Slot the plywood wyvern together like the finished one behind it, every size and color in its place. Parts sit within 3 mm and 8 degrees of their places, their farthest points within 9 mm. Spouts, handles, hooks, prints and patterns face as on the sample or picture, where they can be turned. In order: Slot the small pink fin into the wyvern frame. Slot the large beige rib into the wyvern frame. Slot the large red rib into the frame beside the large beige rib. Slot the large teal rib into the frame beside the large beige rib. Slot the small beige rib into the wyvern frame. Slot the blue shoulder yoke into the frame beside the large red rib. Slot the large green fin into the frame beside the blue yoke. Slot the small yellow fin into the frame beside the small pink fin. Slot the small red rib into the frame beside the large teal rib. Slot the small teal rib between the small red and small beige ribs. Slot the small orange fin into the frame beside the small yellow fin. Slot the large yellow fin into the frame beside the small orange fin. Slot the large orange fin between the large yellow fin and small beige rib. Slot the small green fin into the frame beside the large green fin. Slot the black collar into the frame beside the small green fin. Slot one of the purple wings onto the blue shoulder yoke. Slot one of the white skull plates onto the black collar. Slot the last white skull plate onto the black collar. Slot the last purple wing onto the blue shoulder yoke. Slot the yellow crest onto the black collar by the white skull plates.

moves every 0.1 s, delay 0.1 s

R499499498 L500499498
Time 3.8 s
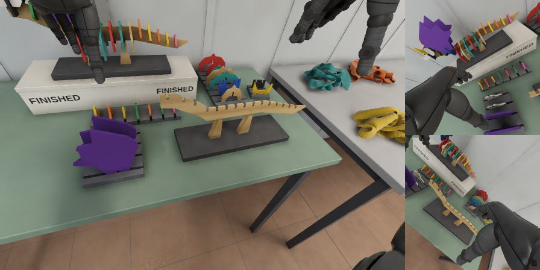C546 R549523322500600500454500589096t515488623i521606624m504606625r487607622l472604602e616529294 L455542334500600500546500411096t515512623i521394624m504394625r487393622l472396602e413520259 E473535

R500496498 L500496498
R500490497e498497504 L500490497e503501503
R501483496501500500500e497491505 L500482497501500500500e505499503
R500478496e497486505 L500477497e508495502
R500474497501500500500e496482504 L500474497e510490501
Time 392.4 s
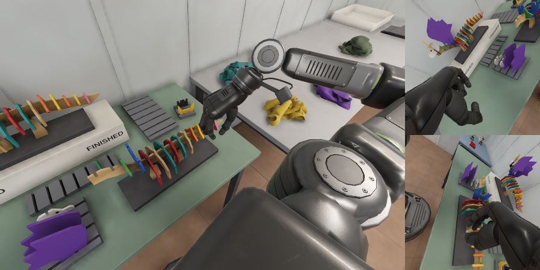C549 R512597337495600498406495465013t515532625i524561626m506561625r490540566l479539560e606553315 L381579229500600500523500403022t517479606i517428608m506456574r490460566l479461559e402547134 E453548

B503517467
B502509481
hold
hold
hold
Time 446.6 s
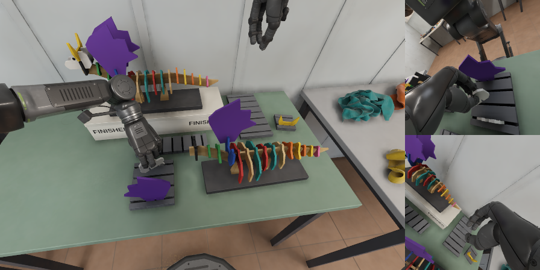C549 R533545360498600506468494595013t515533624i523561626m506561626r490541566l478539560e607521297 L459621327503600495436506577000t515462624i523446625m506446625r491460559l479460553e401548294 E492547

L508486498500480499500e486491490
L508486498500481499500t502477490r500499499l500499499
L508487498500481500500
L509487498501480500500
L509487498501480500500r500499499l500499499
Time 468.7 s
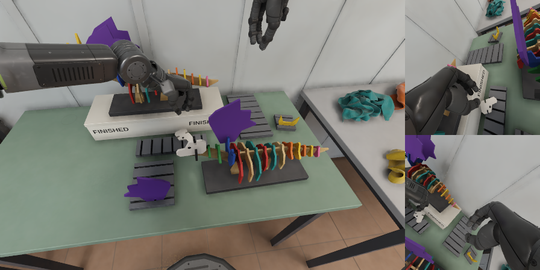C549 R533545360498600506468494595013t515533624i523561626m506561626r490541566l478539560e607521296 L484599362503600503427504432013t515467624i524440626m506439625r490460566l479461560e407534295 E492547

hold
hold
Lt500502500i500498500m500501499
Lt500511502i500487503m499507494
Lt500527502i499471502m499518476
Lt500538500i496463499m499515461
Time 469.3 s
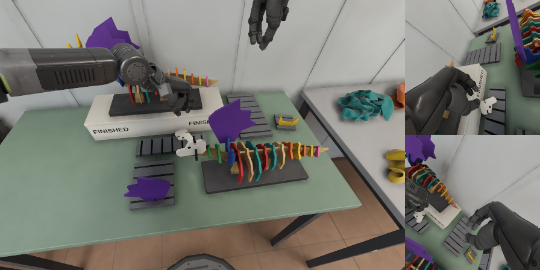C549 R533545360498600506468494595013t515533624i523561626m506561626r490541566l478539560e607521297 L484599362503600503426505433020t515472625i524432627m506443622r490460566l479461560e406534295 E492547

Lt500535497i492468496m501508460
Li494481496m501501475
Li495492497m501501490
Li498498499m500500495
hold
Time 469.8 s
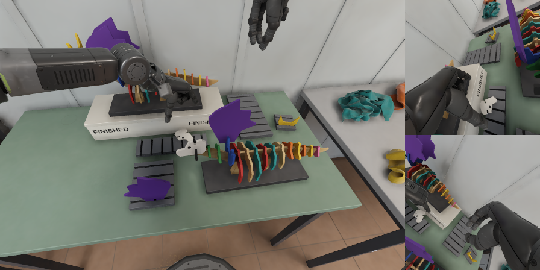C549 R533545360498600506468494595013t515533624i523561626m506561626r490541566l478539560e607521297 L484599362503600503426505433070t515511623i516396624m506457578r490460566l479461560e406534295 E492547

L499498499t500495501i499503501m500499497
L500496499t500489501i499508501
Lt500487501i500512500
L500498500t500489499i500510499
L501503501t500490493i500509492
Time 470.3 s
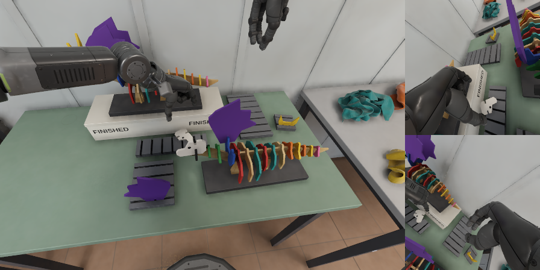C549 R533545360498600506468494595013t515533624i523561626m506561626r490541566l478539560e607521297 L484599362503600503426505433053t515500624i515408626m506456574r490460566l479461560e407534295 E492547

L502508502t500488485i500511484e505502503
L502514502t501489484i501511484
L502518503t501491488i501510489
L502522503i501503496
L502523503t500497498i500503499
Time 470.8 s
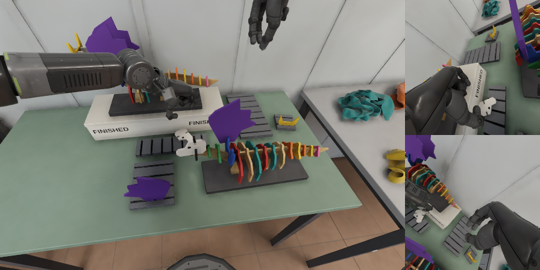C549 R533545360498600506468494595013t515533624i523561626m506561626r490541566l478539560e607521297 L486605364503600503426505433029t516484608i516424608m506456574r490460566l479461560e409538297 E492547

L502524503t500497500i500501500
L502524503t500496499i500504499m500500499r500500499l500500499
L502525502t500498500i500502500m500501500r500501500e508512505
L502525502t500498499i500503499r500500499
L501525501t501494499i501507498m500500497r500500498l501500498
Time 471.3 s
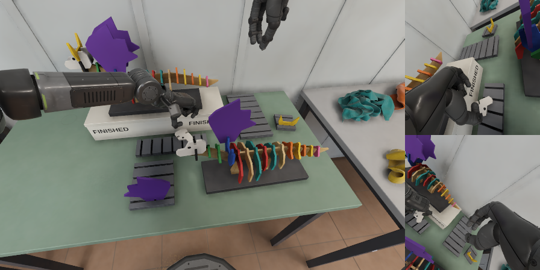C549 R533545360498600506468494595013t515533624i523561626m506561626r490541566l478539560e607521296 L487619366503600503426504433023t516479606i517428607m506457574r490460566l478461559e413545300 E492547

L501525501t500501500i500501500m500499500r500500501l501500500
L500524501t501501501i500498501m500500501r500500501
L500522500t500503501m500500502
L499519499l500500501
L500515499
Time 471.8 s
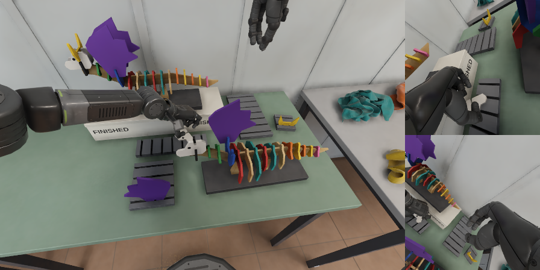C549 R533545360498600506468494595013t515533624i523561626m506561626r490541566l478539560e607521296 L488632367503600503426504433022t517479607i517428608m506457574r490460566l479461559e415554301 E492547

L500510499e503507501
L499506499e504503502
L499503499
hold
hold
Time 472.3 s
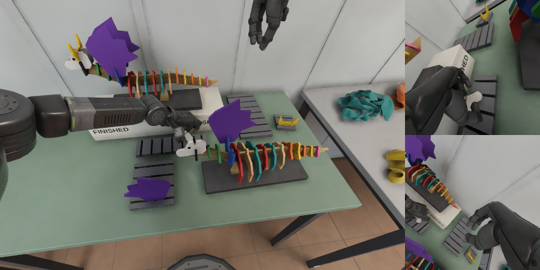C549 R533545360498600506468494595013t515533624i523561626m506561626r490541566l478539560e607521296 L488637367503600503426505433022t517479607i517428608m506456574r490460566l479461560e416556302 E492547

hold
L500504502
L500510505
L500517506
L500520505500501500500
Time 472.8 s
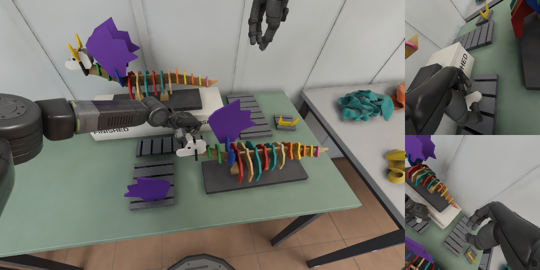C549 R533545360498600506468494595013t515533624i523561626m506561626r490541566l478539560e607521297 L488641369503600503426505433022t517479607i517428608m506456574r490460566l479461560e418560302 E492547

L500517502
L499511500
L498504500
L499501500
hold
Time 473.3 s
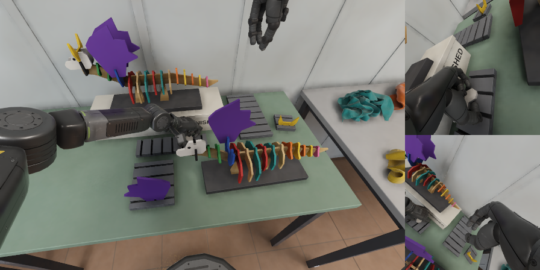C549 R533545360498600506468494595013t515533624i523561626m506561626r490541566l478539560e607521297 L488647370503600503426505433022t517479607i517428608m506456574r490460566l479461560e420565302 E492547

hold
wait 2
L499500500499500499500l500501500
hold
Lt501498500i500502500
L499499500t501495500i500505500
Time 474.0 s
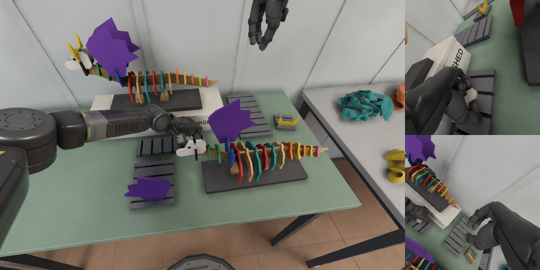C549 R533545360498600506468494595013t515533624i523561626m506561626r490541566l478539560e607521297 L488647370504600504426506433022t516479606i517428608m506456574r490460566l479462560e420566302 E492547

Ll500499500
Li500505500
Lt500498500i500505500
Li501505500
Lt500498500i500505500
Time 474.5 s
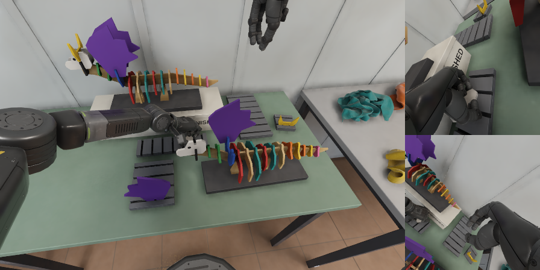C549 R533545360498600506468494595013t515533624i523561626m506561626r490541566l478539560e607521297 L488647370504600504426506433013t517474606i518435608m506456574r490460566l479461560e420565302 E492547

Lt500501500i500501499
L498499500t500498499i500503498m500500498r500500498l500500498
L498500500t500497499i501504498m500500497r500500497l501500497
Lm500500497
Lt500496499i501505498m500500497r500500497l501499497
Li501506498m500500497r500500497
Lm500500497l500500498
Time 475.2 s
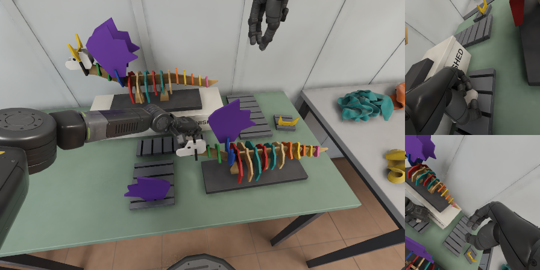C549 R533545360498600506468494595013t515533624i523561626m506561626r490541566l478539560e607521297 L488647370504600504426506433012t517473606i518435608m506456570r490460562l479460556e420566302 E492547

Lm500500497r500500497l500500498
hold
L498500500m500500497r500499497l500499498
hold
Lm500500497l500499498
Lm500499498r499499498
hold
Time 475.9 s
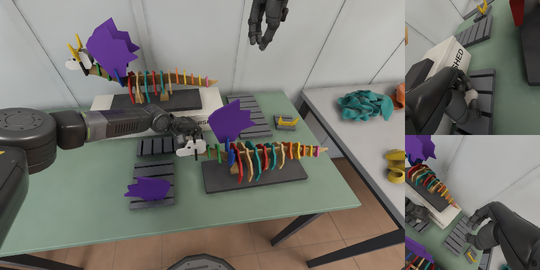C549 R533545360498600506468494595013t515533624i523561626m506561626r490541566l478539560e607521297 L488647370504600505426506433013t517473607i518435608m506456564r490459557l478459552e420565302 E492547

hold
L497499498
L497499495m500499499r500498499l500500499
L497498494
L497497493t500498498i501505498
L497496493m500501501r500500501
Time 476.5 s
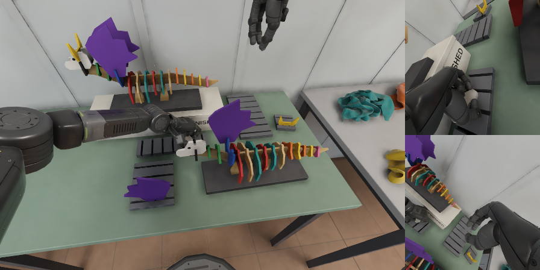C549 R533545360498600506468494595013t515533624i523561626m506561626r490541566l478539560e607521296 L487647368504600503426505433013t517473607i518435608m506454563r490457556l478458551e418564301 E492547

L498494495t500499499i500504499m500501502r500501502l501500502
L500493497m500501503r500501503l501501503
L500493499m500501503r500501503
Li501504498m500501503l500501502
hold
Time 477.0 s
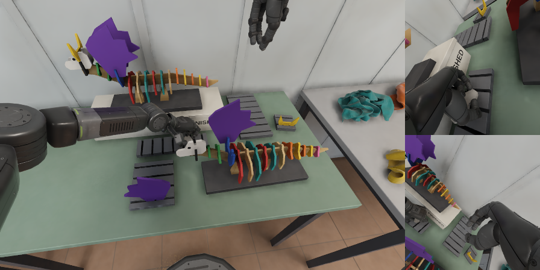C549 R533545360498600506468494595013t515533624i523561626m506561626r490541566l478539560e607521296 L487644367504600503426505433012t518473607i517435609m506456566r490458559l479460554e417562301 E492547

hold
L497500497
L494502495
L492503493
L491503493
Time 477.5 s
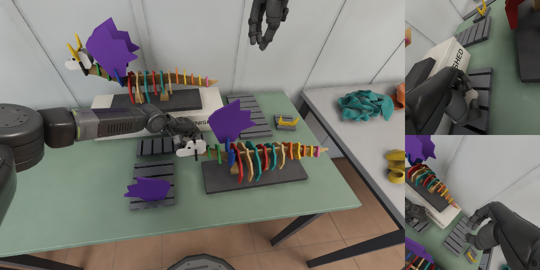C549 R533545360498600506468494595013t515533624i523561626m506561626r490541566l478539560e607521297 L485645366504600503426505433012t518473607i518435608m506457567r490458560l478460554e415563301 E492547

L491502493
L492500493
L491499493
L491499492
L491500493
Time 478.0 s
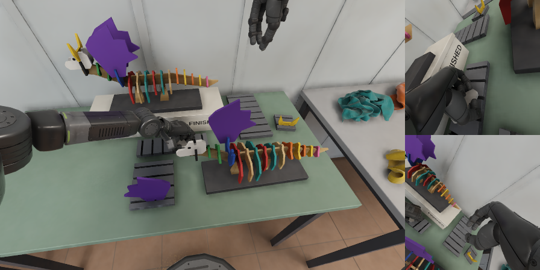C549 R533545360498600506468494595013t515533624i523561626m506561626r490541566l478539560e607521297 L481646363504600503426505433012t518473607i518435608m506457567r490458560l478460554e411562299 E492547

L493500494e495495498
L496500496
L498500498t499499499i500503499r500500501
Lt500500499i500501500r500500501
Lt500501500i500499500r500500499
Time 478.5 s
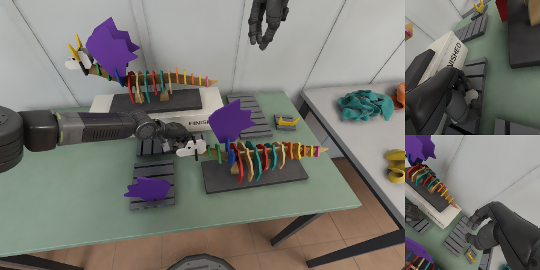C549 R533545360498600506468494595013t515533624i523561626m506561626r490541566l478539560e607521297 L479646361504600503426505433013t518473607i517435608m506457567r490458560l478460554e409560298 E492547

Lt500502500i500498500r500500499
Li500497500
Lt500503500i500497500
Lt499504500i499495500m500500502r500500502l500500502
Lt499503500i499496499m500500504r500502503
Lt499501500m500500505r500502504l500500503
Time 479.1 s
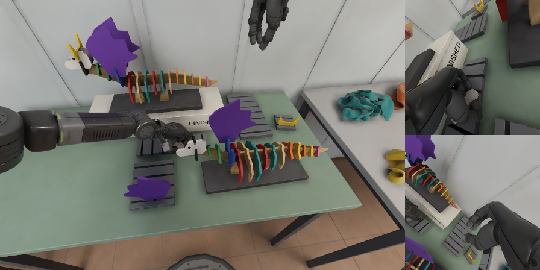C549 R533545360498600506468494595013t515533624i523561626m506561626r490541566l478539560e607521297 L479647361504600503426505433019t517477606i517430608m506457568r490458560l478460555e409560298 E492547

Lm500500504r500502503
Lm500500503r500500502
Lr500500502l500500501
L500498499t500503500i500497500
L500496499r500500502l501500501
L499494498
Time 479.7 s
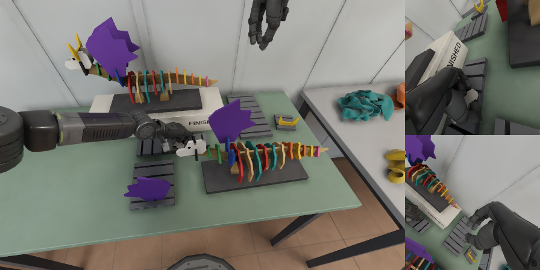C549 R533545360498600506468494595013t515533624i523561626m506561626r490541566l478539560e607521297 L479646361504600503426505433022t517479606i517427608m506457574r490460565l478460558e409560298 E492547

L499491499t499504500i499496500
L499489499l500501501
L500491499
hold
hold
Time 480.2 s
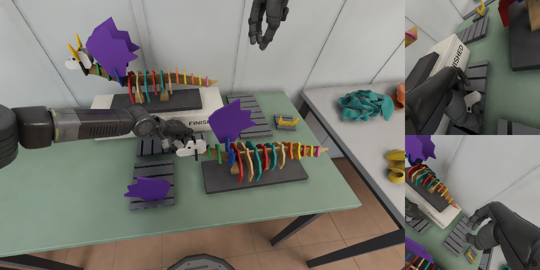C549 R533545360498600506468494595013t515533624i523561626m506561626r490541566l478539560e607521297 L479643361504600503426505433029t516483607i516423608m506457574r490460566l478461559e408558298 E492547

hold
L497498501500494501500
L495498503499488501500
L495498504499484501500
L495499505498482502500
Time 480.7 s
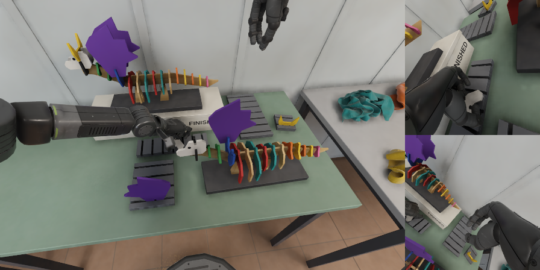C549 R533545360498600506468494595013t515533624i523561626m506561626r490541566l478539560e607521297 L478642362502600502436503423029t516483607i516422608m506457574r490460566l478461559e410555299 E492547

L494499505498481502500
L494500505499482501500e504504502
L495503504499484501500
L497506503499487501500
L498508501
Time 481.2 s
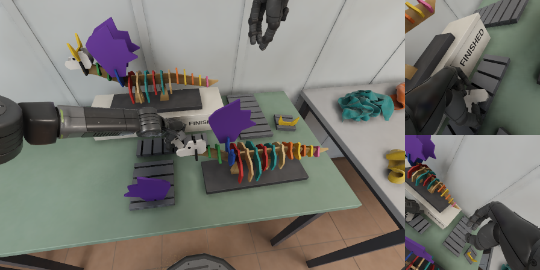C549 R533545360498600506468494595013t515533624i523561626m506561626r490541566l478539560e607521297 L475644365499600499461499408029t516483607i516422608m506457574r490460566l478461559e412557300 E492547

L499508499500498500500
hold
hold
hold
L500500499
L500501498
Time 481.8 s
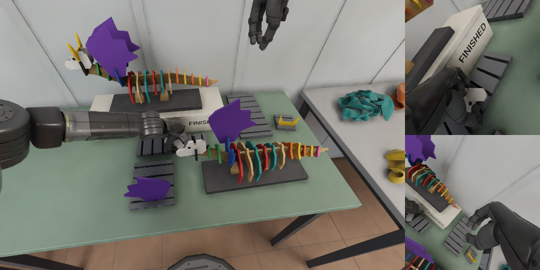C549 R533545360498600506468494595013t515533624i523561626m506561626r490541566l478539560e607521297 L475646365499600499463499407029t516483607i516422608m506457574r490460566l478461559e412559300 E492547

L499501498
L499501498
L499501499t501495500i501505500
hold
hold
Lt500497500i500505501
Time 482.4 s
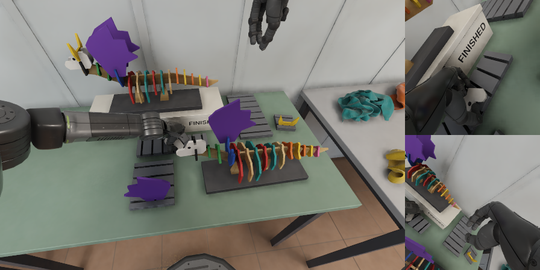C549 R533545360498600506468494595013t515533624i523561626m506561626r490541566l478539560e607521297 L475647365500600500463499407023t516480607i517426607m506457574r490460566l478461559e412559300 E492547

hold
Li500504501
L499501498
Lt501498500
Lt500500499i500502499
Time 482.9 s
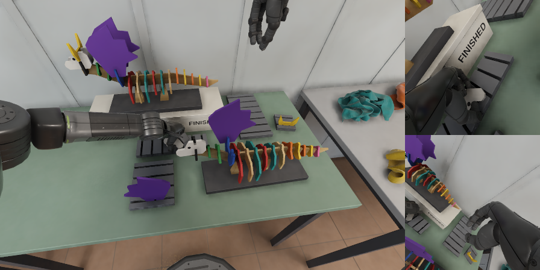C549 R533545360498600506468494595013t515533624i523561626m506561626r490541566l478539560e607521297 L475647365500600500463500407019t516477607i517431608m506457574r490460566l478461559e412559300 E492547

Lt500498499i500504499m500500498r500499498l501500498
L499500498t500497499i501504499m500500497r500500497
Lt500496499i500504499m500500497l501499497
L499500499t501495499i501504499m500500497r500500497
Lt500497499i500502500m500500497r500500497l500500498
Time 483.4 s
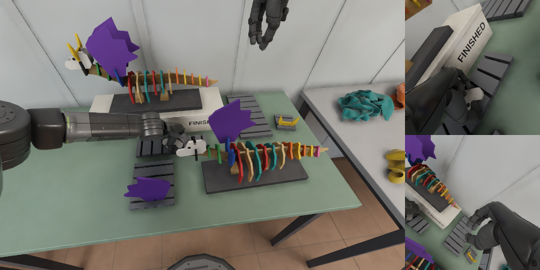C549 R533545360498600506468494595013t515533624i523561626m506561626r490541566l478539560e607521297 L475647365499600499463499407016t517476606i517433607m506457571r490460563l479460557e412559300 E492547

Lt500499500m500500497r500500497l500500498
Lr500499498
hold
L500501499i500501501
Lt500501500i500500501m500500501r500499501l500500501
Lm500500502
Lm500500503r500500502l500500502
